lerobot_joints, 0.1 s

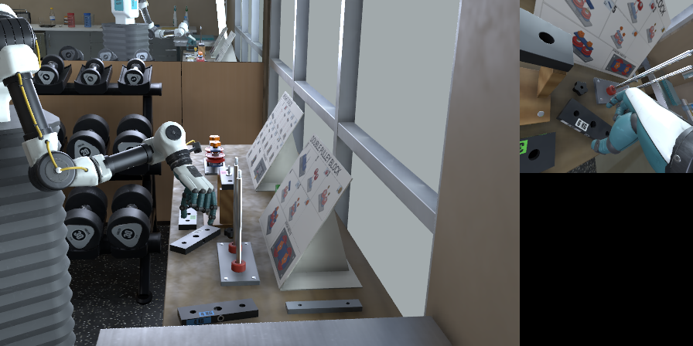R joints 2 19 97 -19 -93 64, 373 -445 69, -16 -6 -99, 36 -93 0, 48, tips 15 4 124, 15 90 125, 6 44 74, -10 40 66, -21 39 60. Torso joints 447. Base. Camera -401 -1739 661, 58 76 -30, 80 -60 2
{"j1.pos": 2.2, "j2.pos": 19.3, "j3.pos": 96.9, "j4.pos": -18.6, "j5.pos": -93.0, "j6.pos": 63.6, "grip.pos": 50, "thumb_x.pos": 15.0, "thumb_y.pos": 3.7, "thumb_z.pos": 124.5, "index_x.pos": 14.9, "index_y.pos": 89.6, "index_z.pos": 125.4, "middle_x.pos": 6.4, "middle_y.pos": 43.5, "middle_z.pos": 74.3, "ring_x.pos": -10.0, "ring_y.pos": 40.0, "ring_z.pos": 66.1, "little_x.pos": -21.2, "little_y.pos": 38.9, "little_z.pos": 59.7, "t1.pos": 447.2, "forward.pos": 0.0, "left.pos": 0.0, "turn_left.pos": 0.0}

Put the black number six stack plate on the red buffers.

{"j1.pos": 0.4, "j2.pos": 19.0, "j3.pos": 92.8, "j4.pos": -18.8, "j5.pos": -86.4, "j6.pos": 64.5, "grip.pos": 50, "thumb_x.pos": 15.0, "thumb_y.pos": 3.2, "thumb_z.pos": 124.6, "index_x.pos": 14.9, "index_y.pos": 89.5, "index_z.pos": 125.4, "middle_x.pos": 6.4, "middle_y.pos": 43.5, "middle_z.pos": 74.4, "ring_x.pos": -10.1, "ring_y.pos": 40.0, "ring_z.pos": 66.1, "little_x.pos": -20.9, "little_y.pos": 38.8, "little_z.pos": 59.8, "t1.pos": 447.2, "forward.pos": -0.1, "left.pos": -0.1, "turn_left.pos": 0.0}
